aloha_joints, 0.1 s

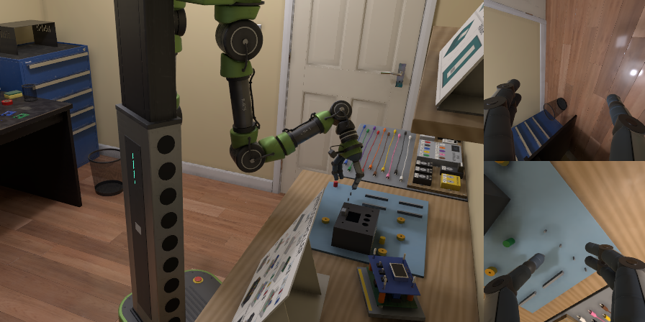R joints 21 1 116 -39 -101 -116, 418 -421 938, 3 -1 -100, 13 99 0, 61, tips 0 -39 145, 12 39 146, -12 39 146. L joints 81 -1 88 0 -83 -46, 217 648 767, 54 41 -74, -62 -40 -67, 126, tips 0 75 145, 12 -74 147, -12 -74 147. Torso joints 672. Base. Camera -723 -1295 1620, 56 72 -41, 80 -60 3
[1.406, -0.022, 1.530, 0.001, -1.449, -0.801, 1.00, 0.000, 0.075, 0.145, 0.012, -0.074, 0.147, -0.012, -0.074, 0.147, 0.362, 0.009, 2.032, -0.687, -1.767, -2.030, 0.49, 0.000, -0.039, 0.145, 0.012, 0.039, 0.146, -0.012, 0.039, 0.146, 0.672, 0.000, 0.000, 0.000]

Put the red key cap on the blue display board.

[1.406, -0.022, 1.529, 0.001, -1.449, -0.802, 1.00, 0.000, 0.075, 0.145, 0.012, -0.074, 0.147, -0.012, -0.074, 0.147, 0.196, 0.048, 1.959, -0.707, -1.803, -1.954, 0.49, 0.000, -0.039, 0.145, 0.012, 0.039, 0.146, -0.012, 0.039, 0.146, 0.672, 0.000, 0.000, 0.000]
